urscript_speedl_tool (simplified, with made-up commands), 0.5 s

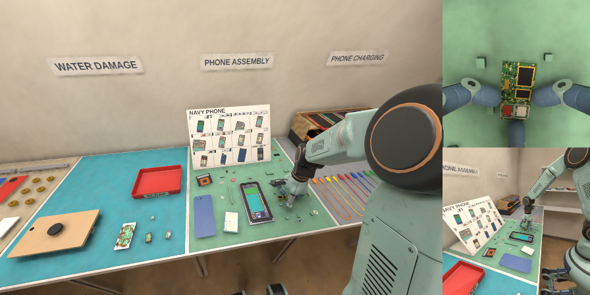R 287 577 350, 0 100 0, 44 0 90, 34, tips 0 -25 133, 22 13 133, -22 13 133. Base. Camera 576, 0 64 77, 100 0 0

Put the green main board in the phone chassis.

speedl(in_tool([0.001, 0.000, -0.002, 0.00, 0.00, 0.00]), a=5)
rq_move(224)
set_thumb([0.000, -0.004, -0.004])
set_index([-0.001, -0.001, -0.006])
set_middle([-0.002, -0.001, -0.005])
set_base([0.000, 0.000, 0.000])
